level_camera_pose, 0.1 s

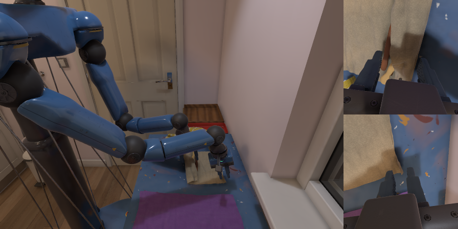R 205 635 572, 24 97 -1, 97 -24 -6, 22. L 61 634 685, 20 98 0, -98 20 2, 62. Base. Camera 1504, -2 48 87, 100 5 0
R551659393524597499597476494022 L515658421520598500402520502062 B500500500

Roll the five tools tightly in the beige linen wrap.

L515656422517599500402517503059
